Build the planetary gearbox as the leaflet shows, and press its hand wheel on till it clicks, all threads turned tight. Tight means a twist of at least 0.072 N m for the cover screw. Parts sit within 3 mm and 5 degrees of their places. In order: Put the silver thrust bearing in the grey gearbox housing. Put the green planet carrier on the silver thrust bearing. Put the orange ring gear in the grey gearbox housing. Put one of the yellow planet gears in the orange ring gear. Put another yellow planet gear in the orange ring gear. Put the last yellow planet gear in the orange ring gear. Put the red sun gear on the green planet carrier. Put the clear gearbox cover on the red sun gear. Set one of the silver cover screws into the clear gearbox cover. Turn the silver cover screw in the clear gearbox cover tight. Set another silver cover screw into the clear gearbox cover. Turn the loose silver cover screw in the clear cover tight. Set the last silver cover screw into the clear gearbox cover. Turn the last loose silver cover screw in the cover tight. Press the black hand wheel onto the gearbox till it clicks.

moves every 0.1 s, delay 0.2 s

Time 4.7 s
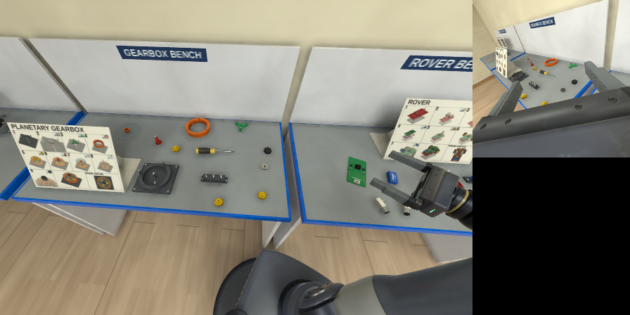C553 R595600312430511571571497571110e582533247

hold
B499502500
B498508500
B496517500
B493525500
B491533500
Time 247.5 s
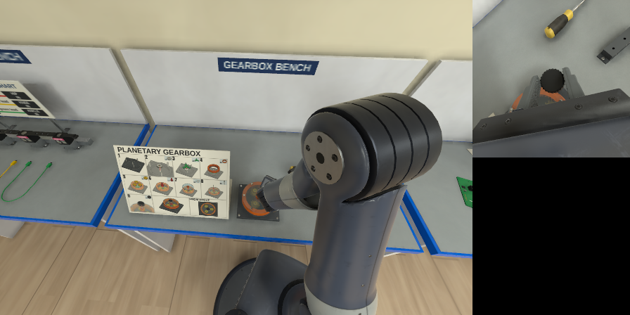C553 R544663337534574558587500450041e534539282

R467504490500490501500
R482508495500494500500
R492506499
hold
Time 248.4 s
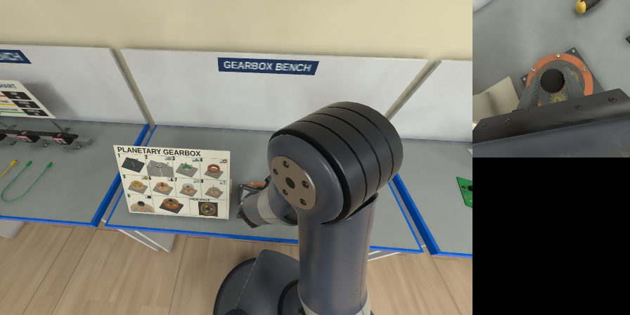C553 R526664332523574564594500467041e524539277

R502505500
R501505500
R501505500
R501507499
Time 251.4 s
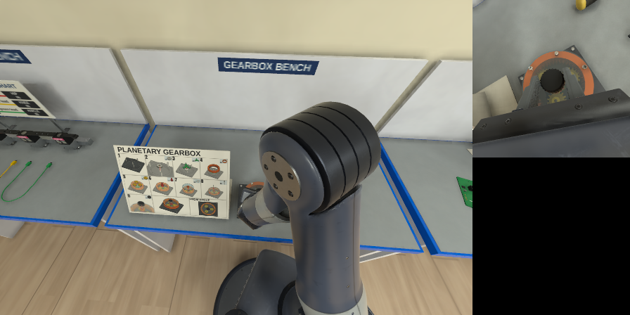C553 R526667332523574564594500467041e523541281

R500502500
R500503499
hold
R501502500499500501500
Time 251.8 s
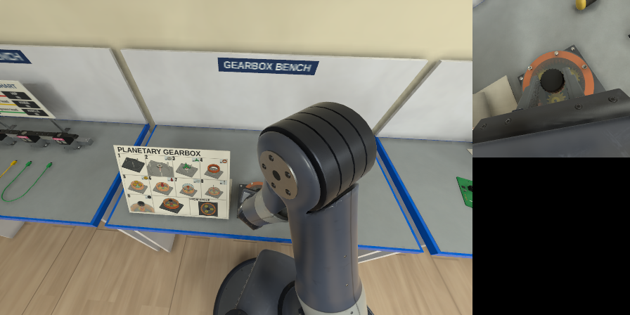C553 R526668332523573564594500467041e522542281

hold
R500502499
hold
hold
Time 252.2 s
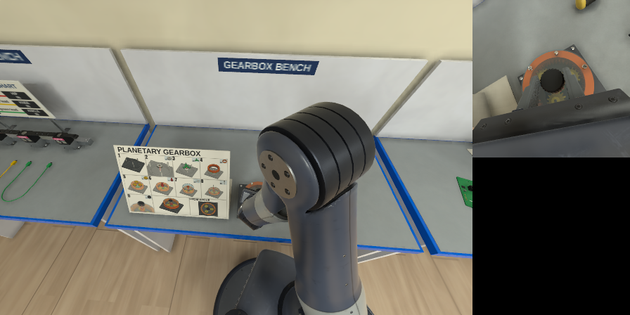C553 R527668332523574564594500467041e522542282

R500502499
R499502500
hold
R500502501
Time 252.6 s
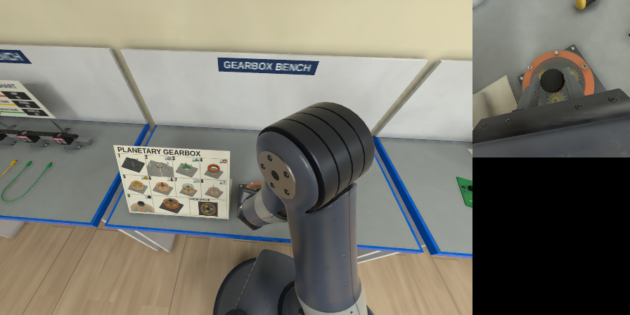C553 R526668332523573564594500467041e522542282

R501502502
R501502501
hold
R501502500
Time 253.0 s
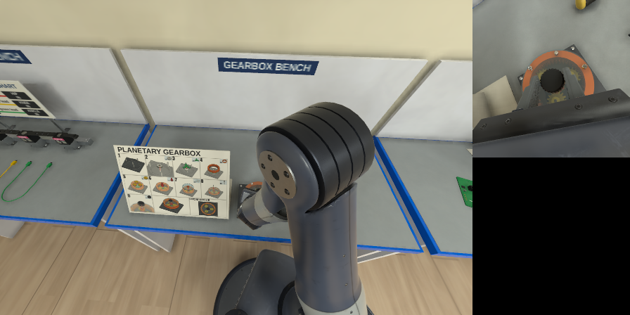C553 R526668332523574564594500467041e522542282

R502502500
R502503499
R501502499
R501502498
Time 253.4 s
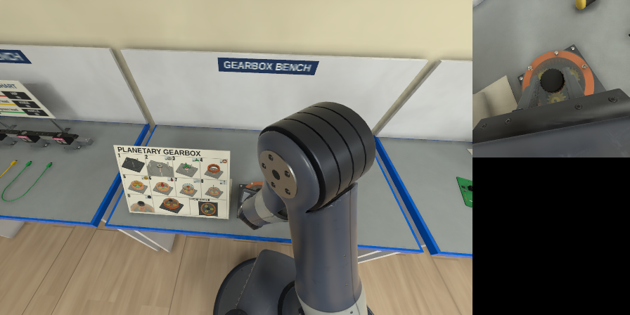C553 R527668332522574564594500467041e522542282

hold
R502503499
hold
R501503499
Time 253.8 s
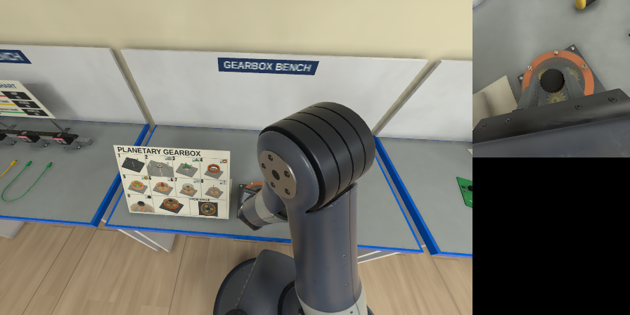C553 R527668332522573564594500467041e522542282

hold
R501502498
R500502498
R499503498
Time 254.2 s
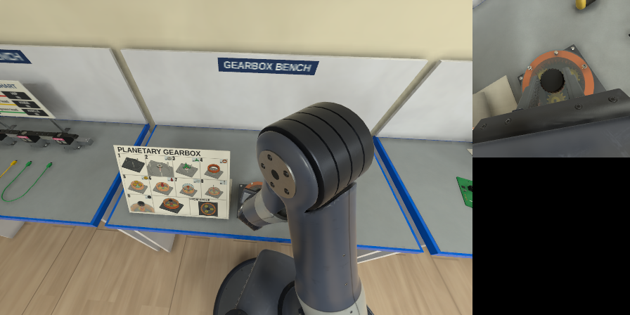C553 R527668332522573564594500467041e522542282

hold
R499502499
R500502500
hold
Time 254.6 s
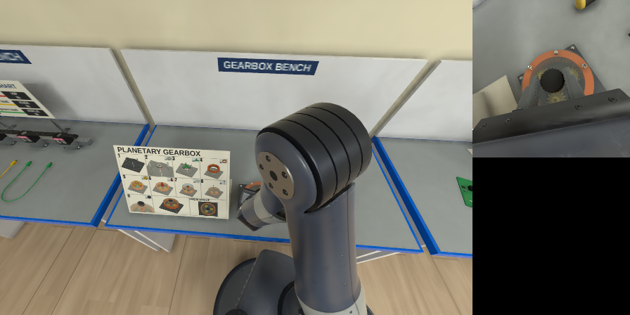C553 R526668332523573564594500466041e521542282

hold
R501502499
hold
R499502500499501500500
R499502501
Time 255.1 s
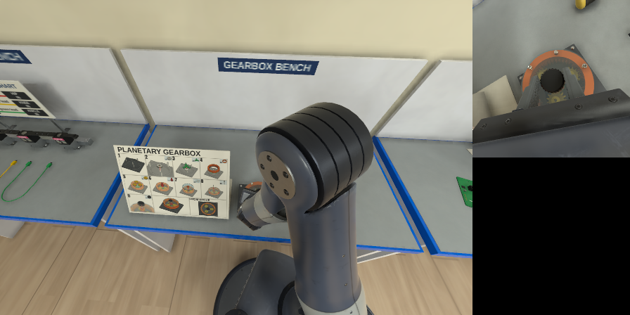C553 R526668332523574564594500467041e522542282

R499503501
R499502502
hold
R499502503
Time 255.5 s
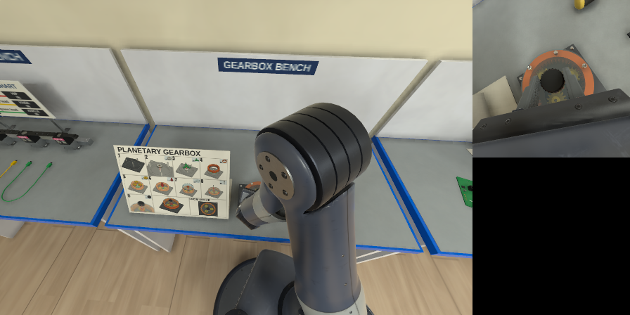C553 R526668332524574563594499465041e521542282

R499502504
R500502504
R501502504
R501502505
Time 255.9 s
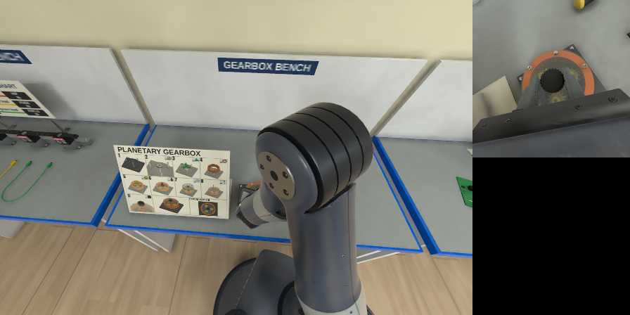C553 R526668333524574563594499465041e521542282

hold
R502501504
R502501503
R502502501
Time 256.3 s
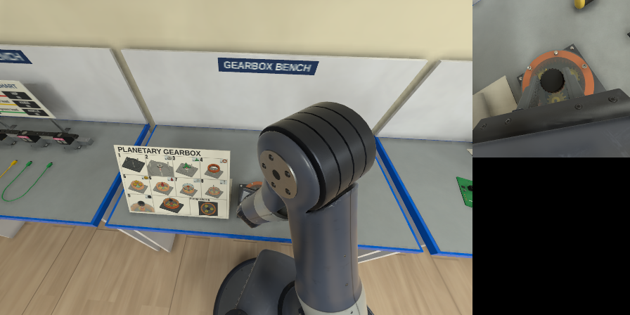C553 R527668333524574562594499466041e522542282

R502502499501501500500
R501502498
R501502498
R501502498
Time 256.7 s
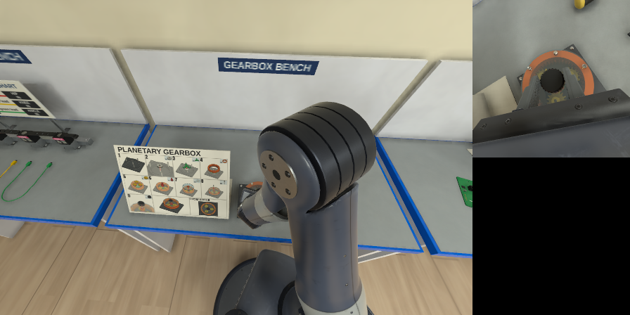C553 R527668332524574563594500465041e522542282

R501502498
hold
R502502498
R502503498
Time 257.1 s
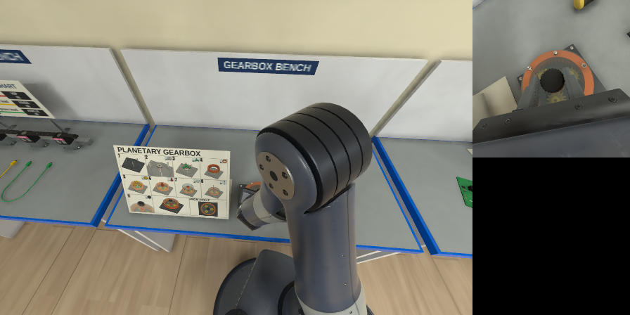C553 R527668332524573564594500465041e521542281

R502503497
R502502496
hold
R502503496
R502503494
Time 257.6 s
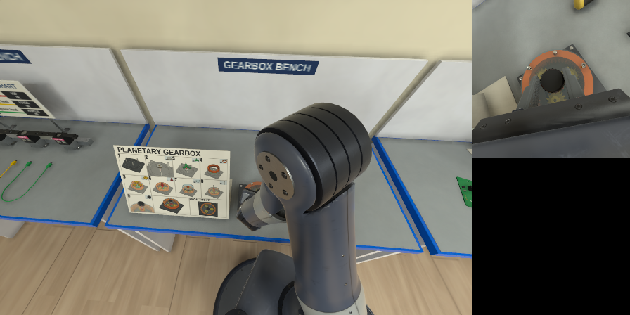C553 R527668332524573564594500465041e521542281

R501503494
R500503493
R500503495
R500503497499500501500
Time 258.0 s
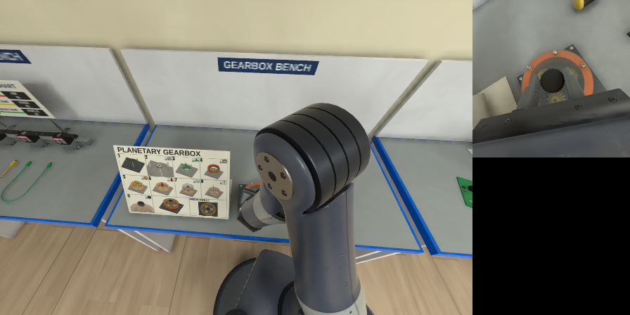C553 R527668331524573564594500465041e521542281

R501503498500500500500
R501503499501500500500
R501503499501500500500
R501502499
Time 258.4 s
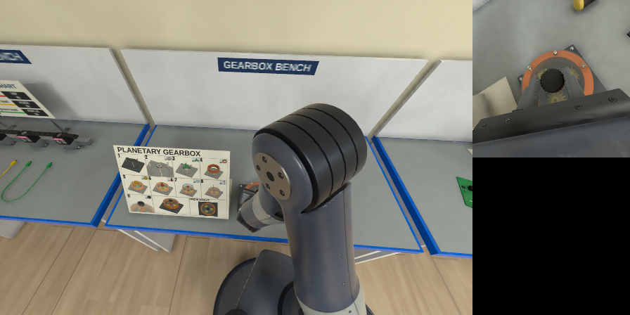C553 R526668332524572565594500465041e520543282

hold
hold
R501501498
R499500497
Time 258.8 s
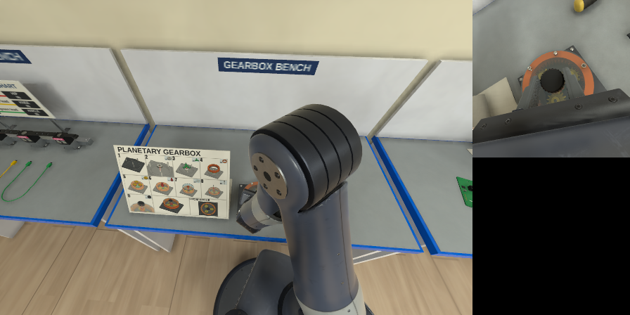C553 R527668332525571566594500465041e520543282

R499499497
R498499497
R498500496
R498501496
R498502497
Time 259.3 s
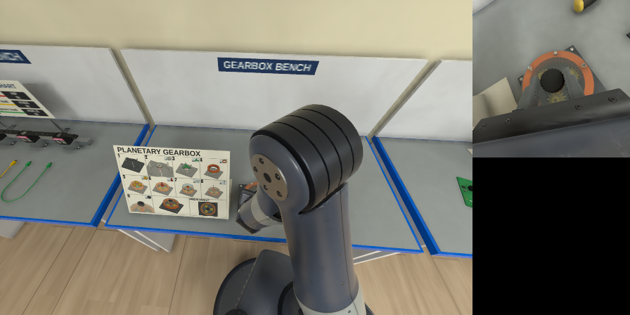C553 R526668331525571566594500465041e520543281

R498503497
R499503498
R500502498
R501502499
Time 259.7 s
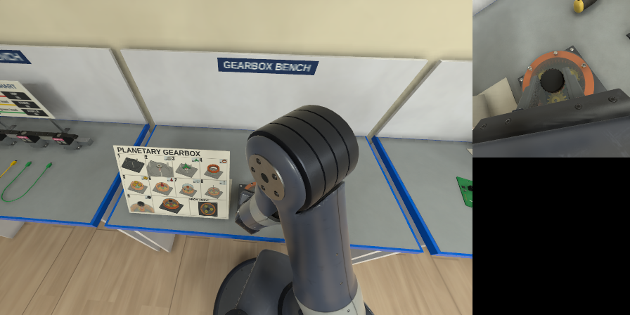C553 R526668332525570566593500465041e519543282

R502502500499501501500
R502502500
R502502501
hold
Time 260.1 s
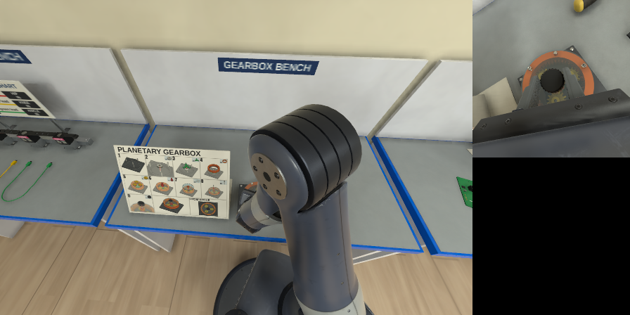C553 R527668332525571566593500464041e520543282

R502501500
R501501500
R500502501
R500502502
hold
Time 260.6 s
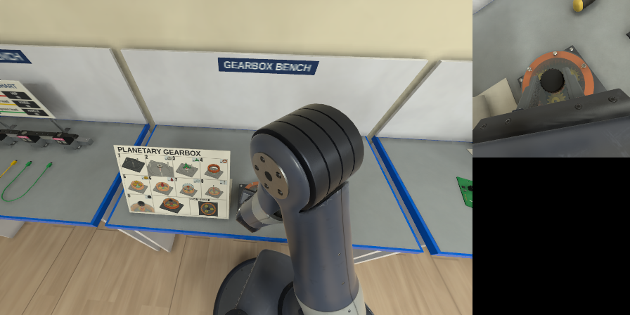C553 R527668332525571565593500464041e520543282

R500501502
R500501503
R500502504
R500501505
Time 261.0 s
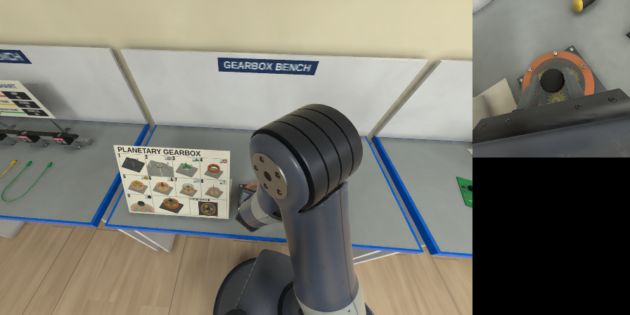C553 R527668332525571565593500464041e520543282

R501501506
hold
R502501505501500500500
R501500500500500500500
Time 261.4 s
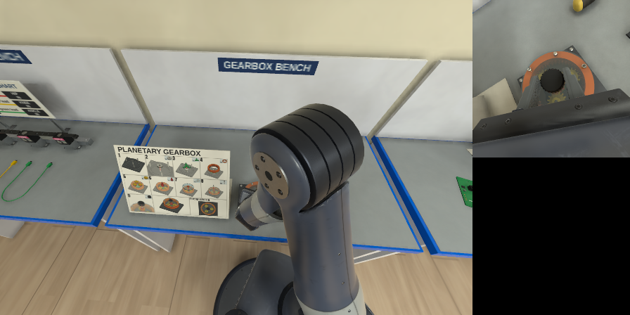C553 R527668333526572565593500464041e520543282

hold
hold
R501500501
hold
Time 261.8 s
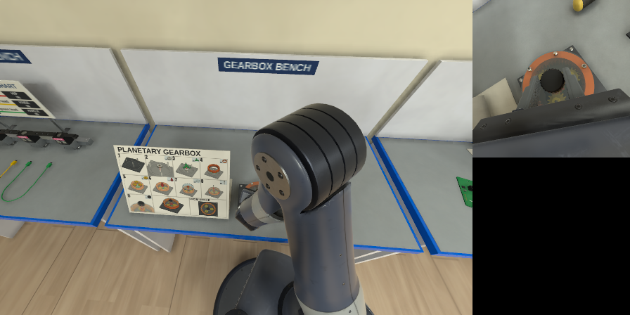C553 R527668332526572564593499464041e520542282

R501501501
R501504501
R501506501
R501507501
hold
R501507501
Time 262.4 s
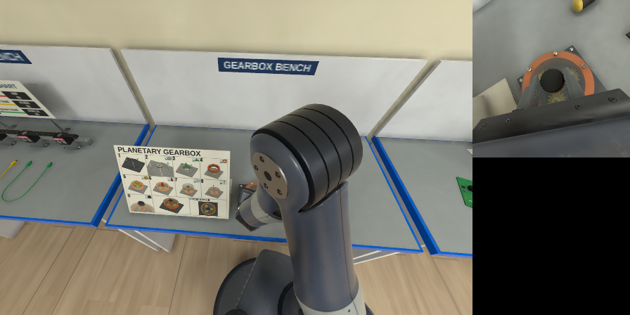C553 R527668333526572565593499464041e520543283

hold
R501508502
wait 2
R501500501500500500500
hold
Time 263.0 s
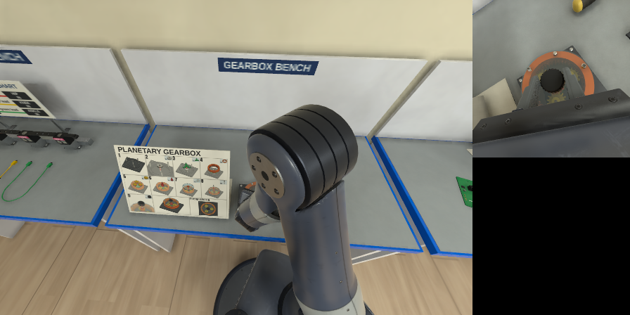C553 R527669333526571565593499463041e519543283

hold
hold
R501500500
hold
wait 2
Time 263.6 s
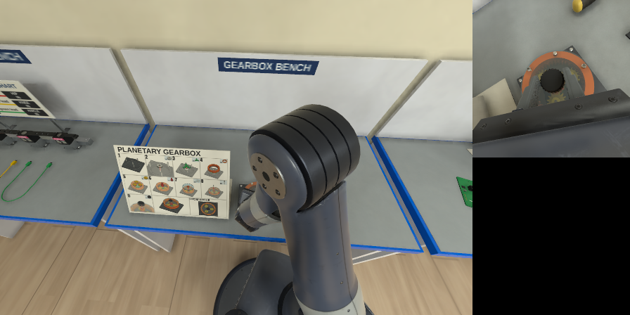C553 R527668332526571565593499463041e519543282

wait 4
R501500500500500500511
hold
hold
R501499499
hold
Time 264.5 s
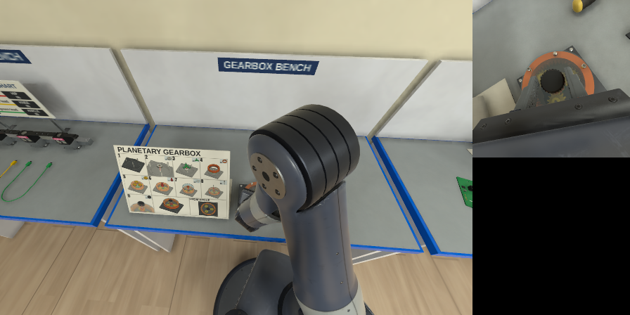C553 R527668332526571565593499463050e519543282

hold
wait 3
R501500499499500501500
hold
R502500500
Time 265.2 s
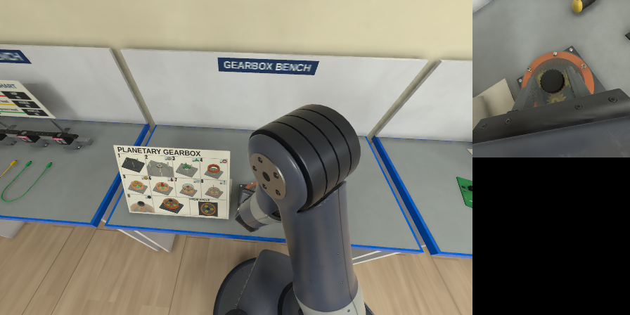C553 R527668332526571565593499463052e520543282

hold
hold
R500493500
R500484499
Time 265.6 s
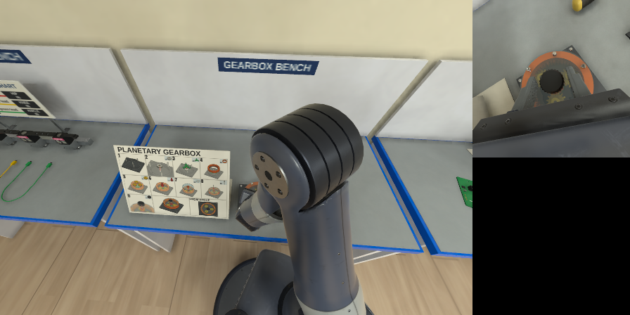C553 R527669332526572564593499464052e520543282

R498470491
R495458483
R493453479
R493456479
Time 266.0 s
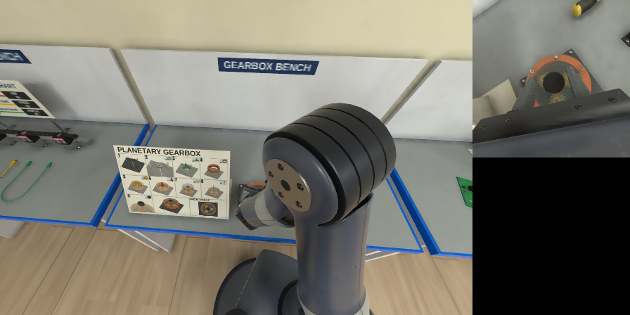C553 R527661331526572565593499463052e524538274

R494466484
R496477489499500500500
R499489495
hold
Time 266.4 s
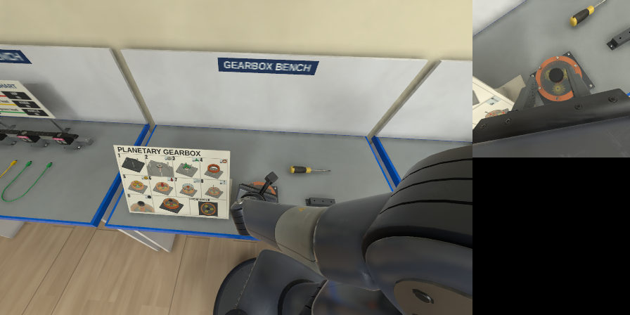C553 R523643323526572565593500464052e537528253

hold
hold
hold
hold
hold
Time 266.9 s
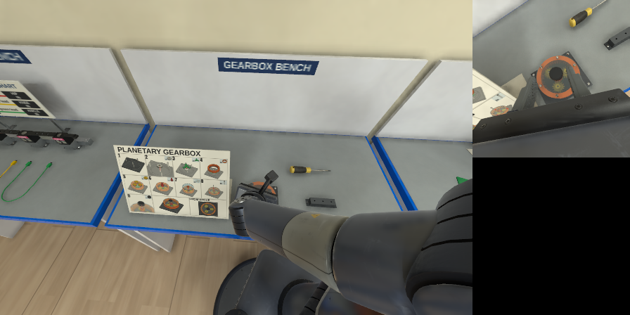C553 R523641322526572564593499464052e539527249

hold
hold
hold
R501499499
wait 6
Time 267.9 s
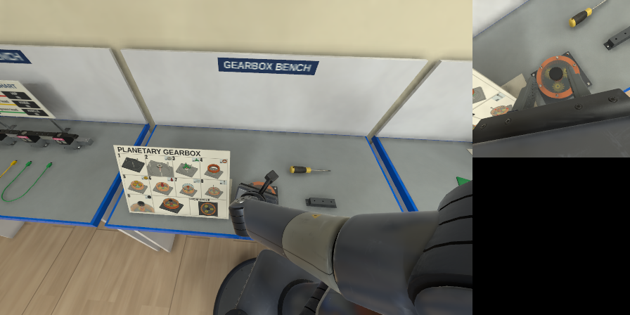C553 R523640322526572564593499464052e539527249

hold
hold
hold
hold
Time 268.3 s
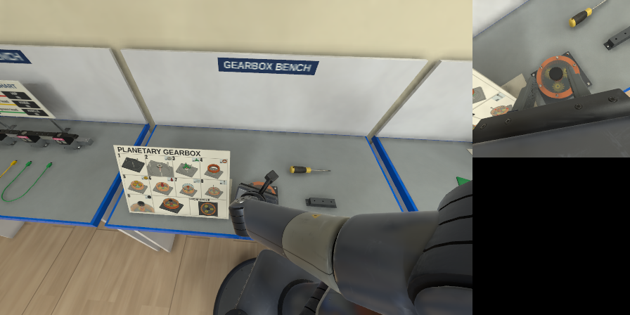C553 R523640322526572564593499464052e539527249

done
